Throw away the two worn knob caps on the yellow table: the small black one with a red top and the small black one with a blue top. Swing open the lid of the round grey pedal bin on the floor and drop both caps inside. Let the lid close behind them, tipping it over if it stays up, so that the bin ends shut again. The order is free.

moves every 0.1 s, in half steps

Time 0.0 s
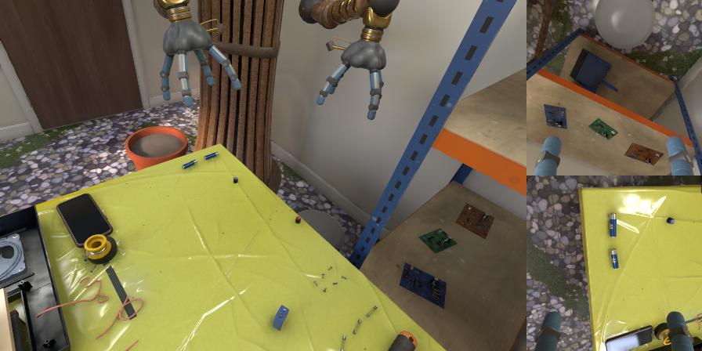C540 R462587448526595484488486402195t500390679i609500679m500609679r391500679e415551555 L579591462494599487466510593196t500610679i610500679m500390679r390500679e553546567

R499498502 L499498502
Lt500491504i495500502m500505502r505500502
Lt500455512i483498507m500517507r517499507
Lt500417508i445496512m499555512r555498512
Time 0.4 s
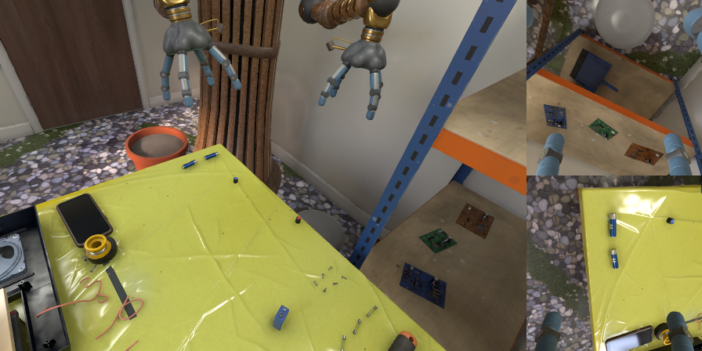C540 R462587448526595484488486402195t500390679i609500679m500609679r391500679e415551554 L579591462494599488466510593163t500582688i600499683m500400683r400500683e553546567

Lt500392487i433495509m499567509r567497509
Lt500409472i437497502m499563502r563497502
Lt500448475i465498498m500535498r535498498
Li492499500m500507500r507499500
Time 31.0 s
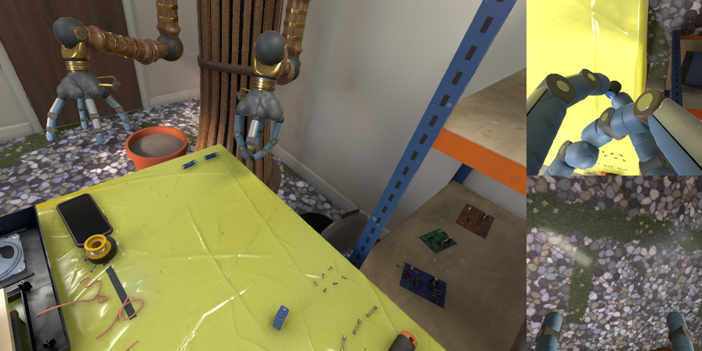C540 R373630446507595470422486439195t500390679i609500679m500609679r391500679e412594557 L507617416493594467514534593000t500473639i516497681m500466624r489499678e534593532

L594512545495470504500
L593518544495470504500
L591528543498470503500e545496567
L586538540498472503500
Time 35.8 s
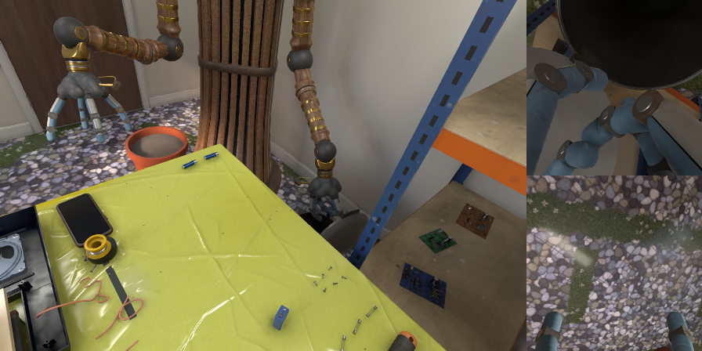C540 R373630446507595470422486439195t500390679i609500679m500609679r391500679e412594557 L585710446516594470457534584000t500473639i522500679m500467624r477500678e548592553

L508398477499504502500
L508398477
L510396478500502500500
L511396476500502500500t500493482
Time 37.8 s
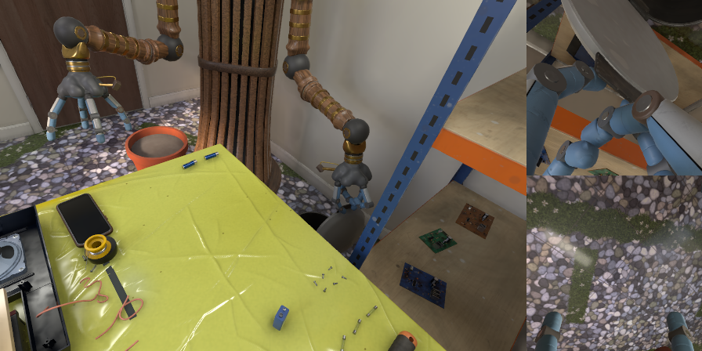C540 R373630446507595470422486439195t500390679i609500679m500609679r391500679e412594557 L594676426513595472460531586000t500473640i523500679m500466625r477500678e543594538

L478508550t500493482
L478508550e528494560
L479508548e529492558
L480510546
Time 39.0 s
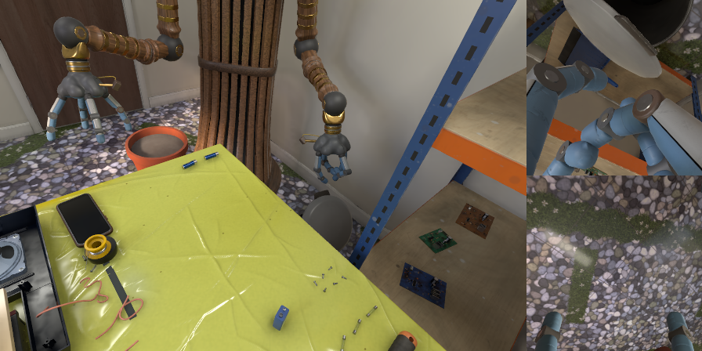C540 R374630446507595470422486439195t500390679i609500679m500609679r391500679e412594557 L580667456514595471460533586000t500473639i523500679m500466625r477500678e555586576

L473474563
L476478553
L482482540498500499500t500492483e512478544
L487486532
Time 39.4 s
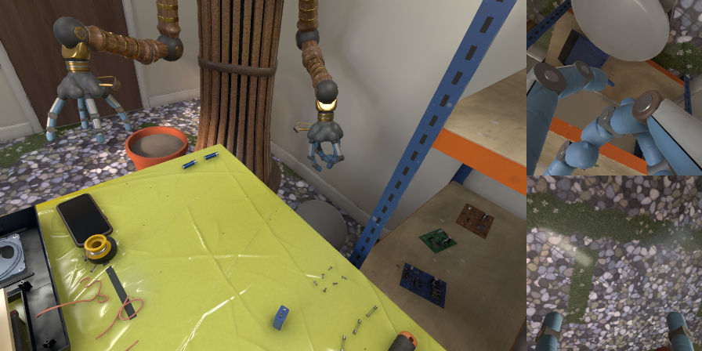C540 R373630446507595470422486439195t500390679i609500679m500609679r391500679e412594557 L575662466515594469461534585000t500473639i523500679m500466624r477500678e558580590

L492492518
hold
hold
Lt500493483
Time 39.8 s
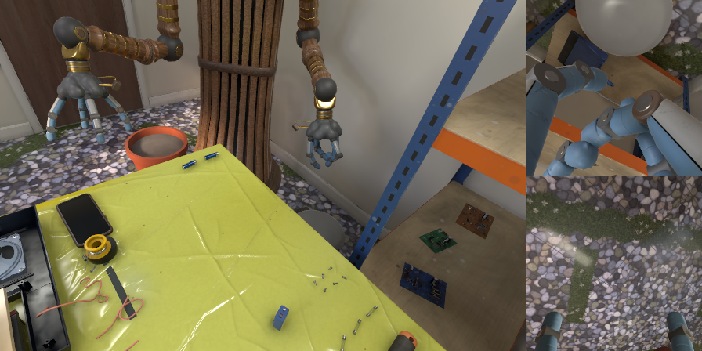C540 R373630446507595470422486439195t500390679i609500679m500609679r391500679e412594557 L575662468514594469461534585000t500473640i523500679m500466625r477500678e558578592

Lt500503500i510500503m500497518r490500504
Lt500540534i537500508m500479542r463500509
Lt500595545i562500506m500446553r442500507
Lt500613532i566500500m500432537r428500497
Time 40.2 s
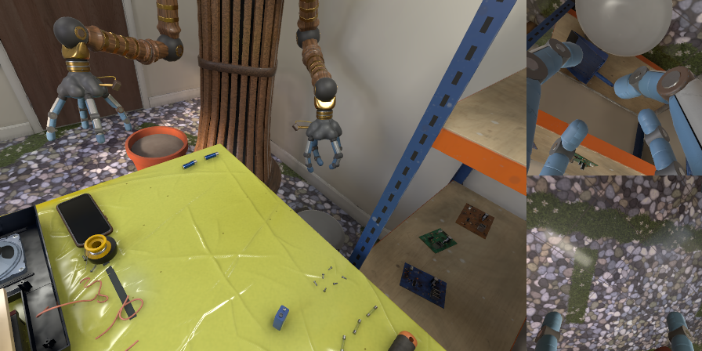C540 R373630446507595470422486439195t500390679i609500679m500609679r391500679e412594557 L575662468514594469461534585086t500537683i567500687m500432675r434500688e558579592

Lt500592506i555500492r445500492
Lt500549493m500477501
Lt500521494m500488499
Lm500493499
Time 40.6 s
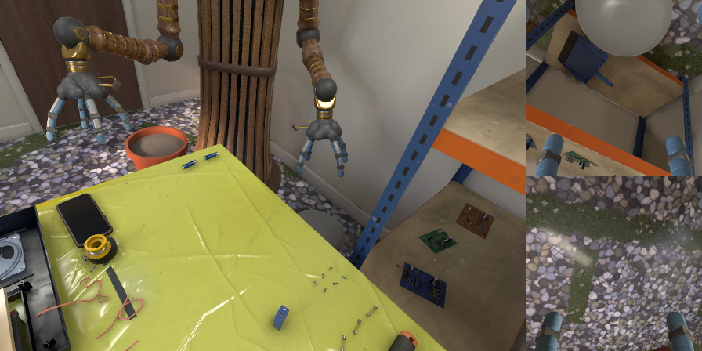C540 R373630446507595470422486439195t500390679i609500679m500609679r391500679e412594557 L575662468514594469461534585196t500608680i609500679m500392679r391500680e558579592

hold
hold
hold
hold
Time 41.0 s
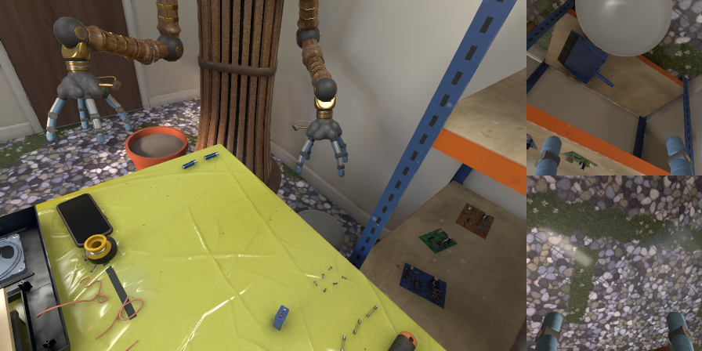C540 R373630446507595470422486439195t500390679i609500679m500609679r391500679e412594557 L575662468514594469461534585196t500610679i610500679m500390679r391500679e558579592

hold
hold
hold
hold
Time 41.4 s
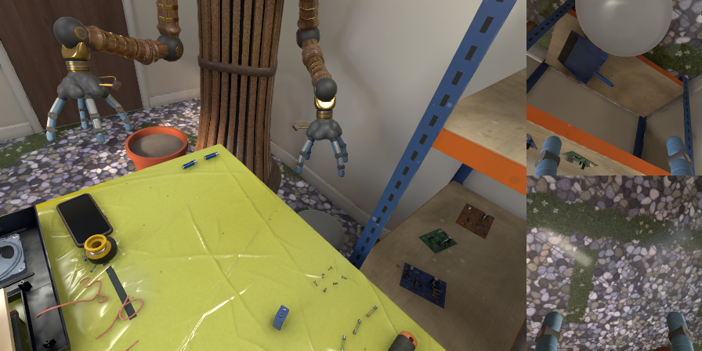C540 R373630446507595470422486439195t500390679i609500679m500609679r391500679e412594557 L575662468514594469461534585196t500610679i610500679m500390679r391500679e558579592

hold
hold
hold
hold
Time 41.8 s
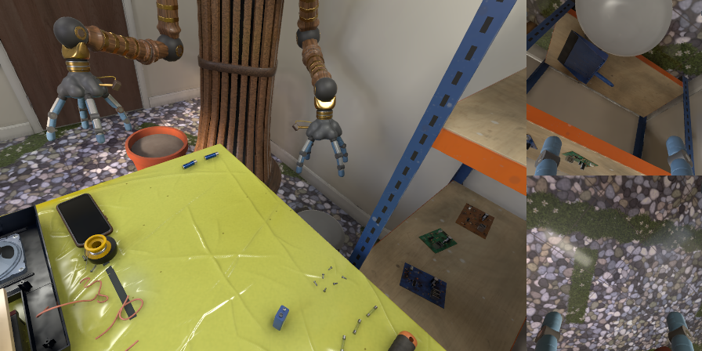C540 R373630446507595470422486439195t500390679i609500679m500609679r391500679e412594557 L575662468514594469461534585196t500610679i610500679m500390679r391500679e558579592

done
